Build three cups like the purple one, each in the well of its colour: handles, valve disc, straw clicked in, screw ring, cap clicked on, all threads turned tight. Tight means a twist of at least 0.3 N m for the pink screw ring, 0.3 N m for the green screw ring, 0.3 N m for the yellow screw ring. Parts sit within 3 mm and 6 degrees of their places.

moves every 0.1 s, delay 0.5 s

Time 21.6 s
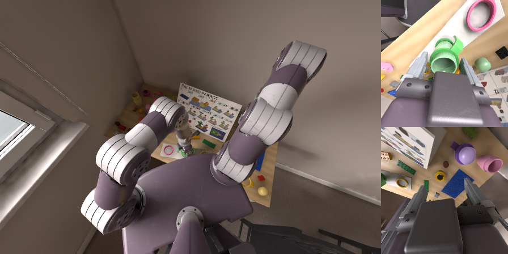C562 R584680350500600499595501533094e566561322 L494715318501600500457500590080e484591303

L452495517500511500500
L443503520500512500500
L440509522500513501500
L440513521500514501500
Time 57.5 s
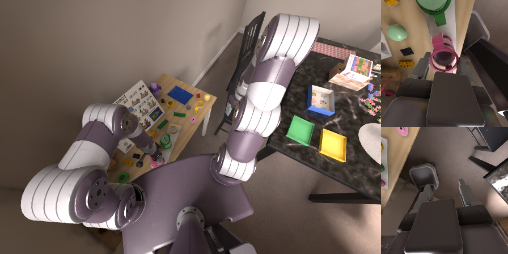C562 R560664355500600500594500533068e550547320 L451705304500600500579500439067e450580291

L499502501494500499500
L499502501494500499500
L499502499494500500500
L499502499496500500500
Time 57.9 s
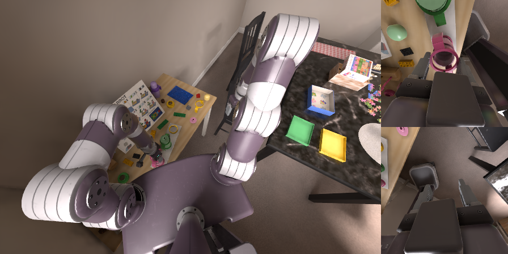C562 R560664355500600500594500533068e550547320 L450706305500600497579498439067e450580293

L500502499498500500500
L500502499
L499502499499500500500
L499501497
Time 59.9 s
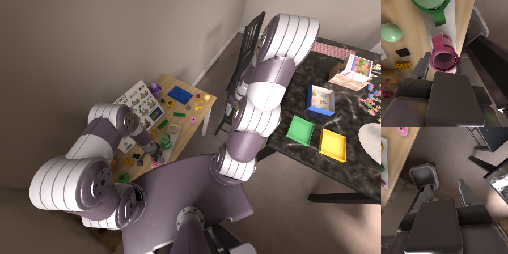C562 R560664355500600500594500533068e550547320 L450710304501600495579496439067e449584294

L499504499
L500504498
L500504499
L500504499
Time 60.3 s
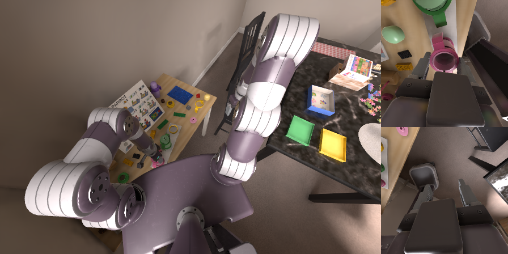C562 R560664355500600500594500533068e550547320 L450711305501600500579500438067e449586292

L499503499500500499513
L499501499
hold
L500500499
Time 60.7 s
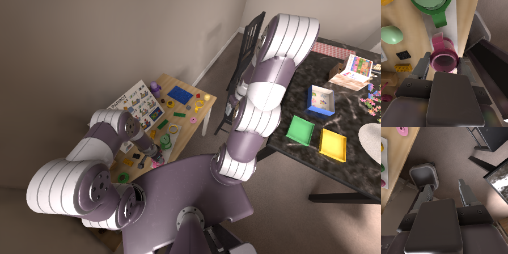C562 R560664355500600500594500533068e550547320 L450713305501600500579500438067e449588292

hold
hold
hold
hold
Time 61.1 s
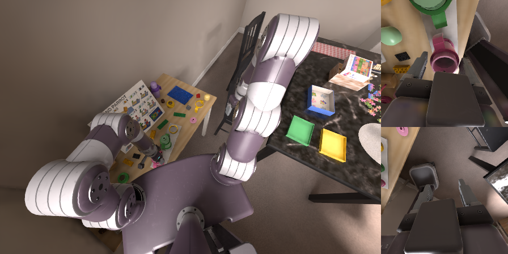C562 R560664355500600500594500533068e550547320 L450714305502600500579499438080e448589290

hold
hold
L499499498
hold
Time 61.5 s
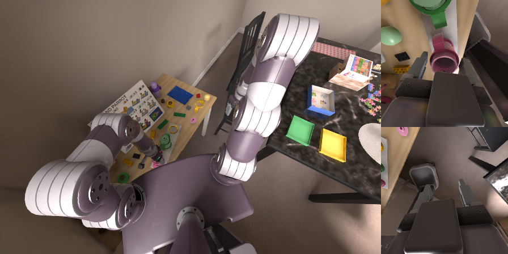C562 R560664355500600500594500533068e550547320 L450715305502600500579499438080e448589290

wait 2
R492507503500498500472 L499487499
R483517508500495500500e497505509 L498474499e500474504
R473528513500493500500e489519527 L492469498500497501500e495469504
R466535517500491500500 L482471496500493501500
R461539519501490500500 L466473495500486500500
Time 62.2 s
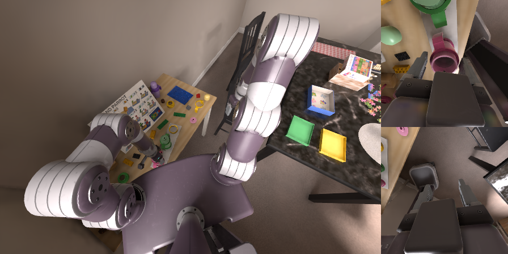C562 R560664355500600500594500533068e550547320 L450714304502600500579499438080e448589290

R460540519501490500500 L452477491499481500500
R460540519501489500500 L443479489499477500500
R460541520501489500500 L440480489499476501500e460482489
R460541520501489501500 L439480489499476501500
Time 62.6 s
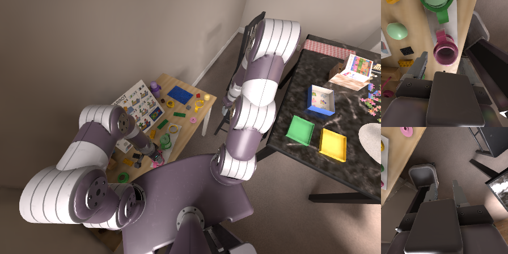C562 R548678362500600499590500544040e545555330 L445702304501600501583500444080e446578289

R460541520501489501500 L440480489499476501500
R461541520501490501500 L440480489499476501500
R461540520502490501500 L440480489499476502500
R462540519502490501500 L441481489499476502500
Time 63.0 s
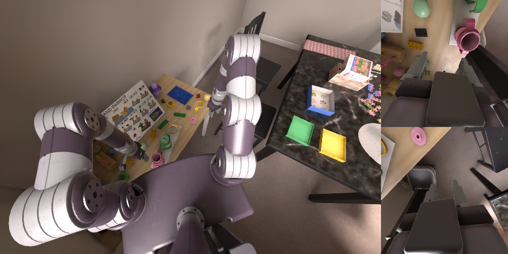C562 R534694370501600499583500555040e535571344 L424694301501600501595499470080e431570283

R466539517501491500500 L445482490499478501500
R476534512501493500500 L457485492499482501500
R487526507501496501500 L470489494499488501500
R495514502 L484493496500493501500
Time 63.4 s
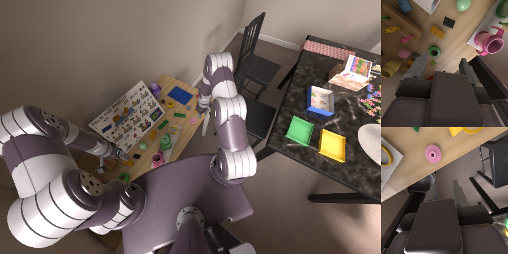C562 R517712378500600499574500568040e523591351 L399686296501600501600499504080e418565275

hold
R501500500
hold
hold
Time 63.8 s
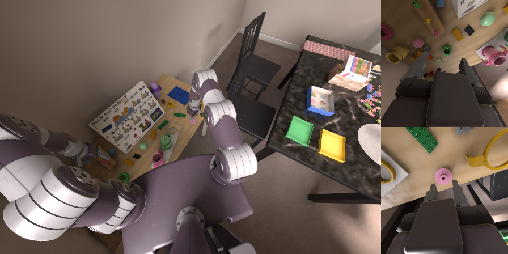C562 R507727383501600499567500575040e516608352 L381680293501600500595499530080e411564271

hold
hold
R501498499 L501499500
L502499500
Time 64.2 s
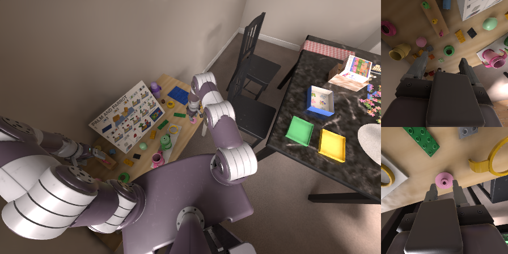C562 R507728384500600500566500575040e516609352 L379680293500600500595500532080e410564270

hold
hold
hold
R501507498
R502515497
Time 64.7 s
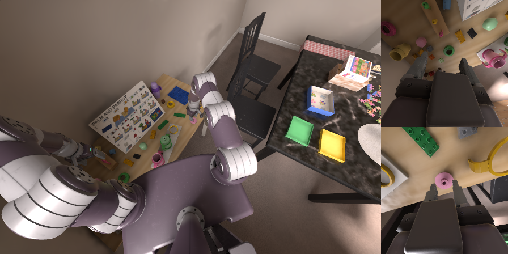C562 R507728384500600500566500575040e516609352 L379680293500600500595500532080e410564271

R502519498
R501517499
R500509499
R500502499
hold
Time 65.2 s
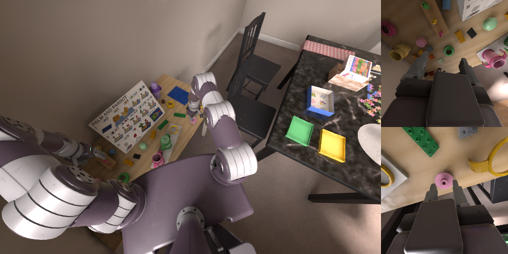C562 R507731384500600500566500575040e516612352 L379680293500600500595500532080e410564271

R501499499500500500460
hold
hold
hold
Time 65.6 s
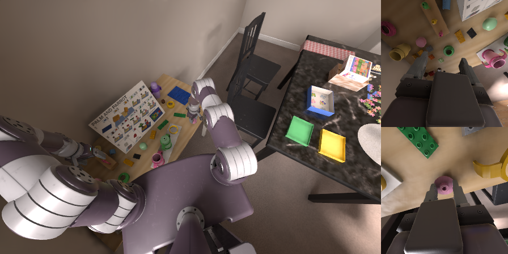C562 R507736383500600500566500575040e516617352 L379680293500600500595500532080e410564270

hold
hold
R501486499
R500472499
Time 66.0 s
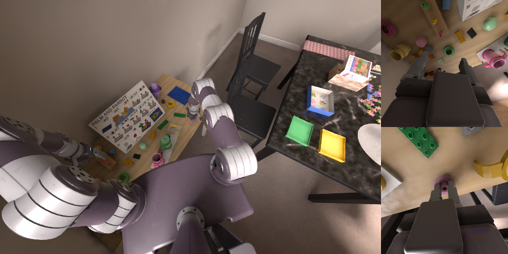C562 R507736383500600500566500575020e516617352 L379680293500600500595500532080e410564271

R498465496
R494465491
R485467478
R475470464
R469472455
R467474450
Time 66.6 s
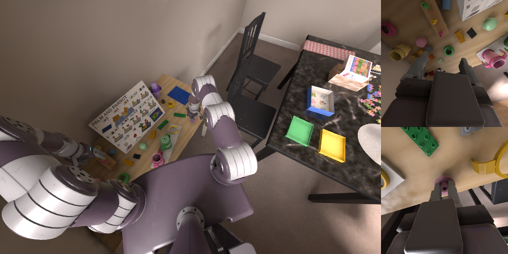C562 R507727382500600500566500575020e515607352 L379680293500600500595500532080e410564270

R465475449
R465476450
R466476450
R466477450
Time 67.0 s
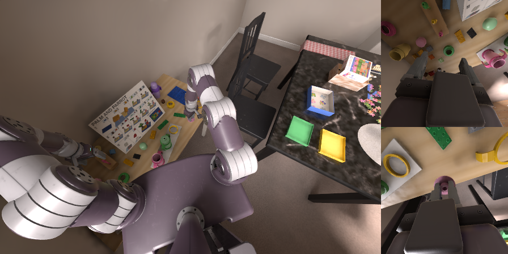C562 R499716372500600501567499575020e507591346 L379680293500600500595500532080e410564270

R465480448
R464484447
R463492447
R463499447
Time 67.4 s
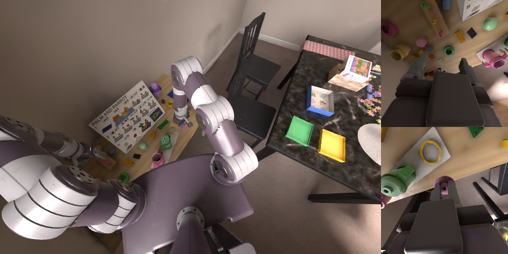C562 R483704349500600501567499575020e494579333 L379680293500600500595500532080e410564271

R464505447
R466509450
R474513461
R483514474
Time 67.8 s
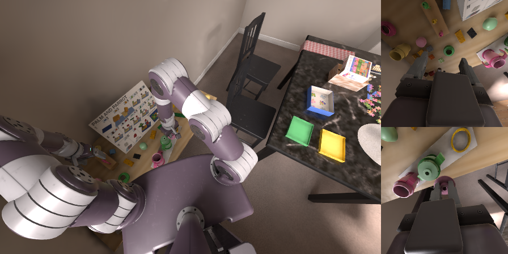C562 R469697330501600501567499575020e482572316 L379680293500600500595500532080e411564271

R492509487
R498503495
hold
hold
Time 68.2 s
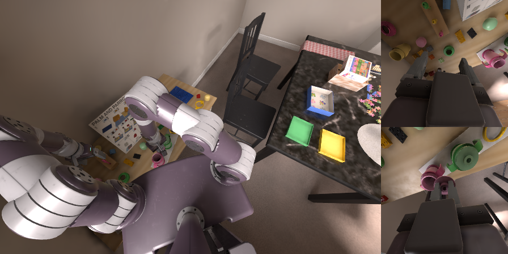C562 R455700309501600501566499575020e472576301 L380680293500600500595500532080e411564271

hold
R501501499499500497500
R502502498497500493500
R502502497497500492500
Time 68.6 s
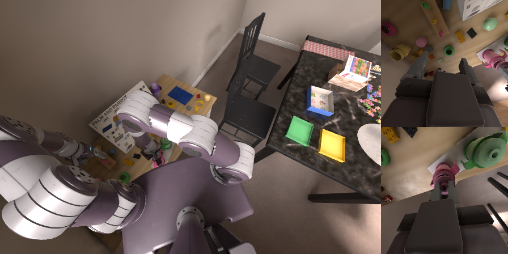C562 R451704304500600500566500575020e470579298 L380680294500600500595500532080e411564271

R502502496497500492500
R502502497497500491500
R502502499496500490500
R501502500
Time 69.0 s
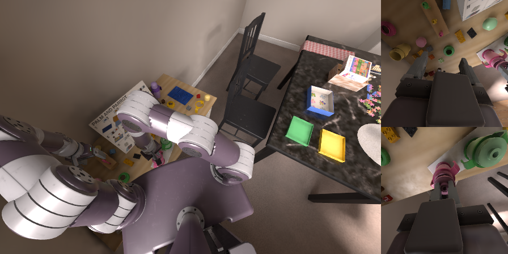C562 R451704304504600499566498575020e469580299 L379680294500600500595500532080e411564271

R500502500499500498500
R499501500
R498500500
R497500501
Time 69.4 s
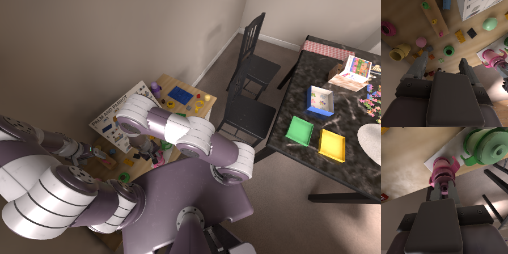C562 R452705303517598494566493575020e467584299 L380680294500600500595500532080e411564271

R497500501501500501500
R499500500502500505500
R502501499503500509500
R504502499504500511500
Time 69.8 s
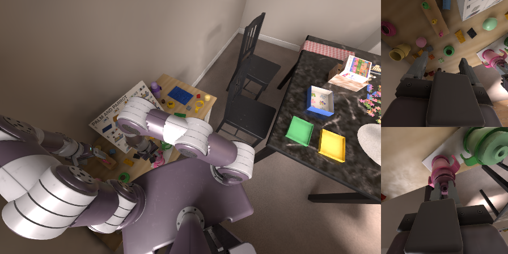C562 R451706303521597492566492575020e466586299 L380680293500600500595500532080e411564271

R504502499504500511500
R503502499503500509500
R503502499502500507515
R502502499501500504500
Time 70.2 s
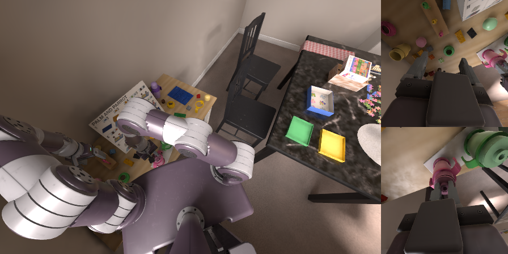C562 R450707304514599495566494575020e467585299 L380680293500600500595500532080e411564271

hold
hold
hold
hold
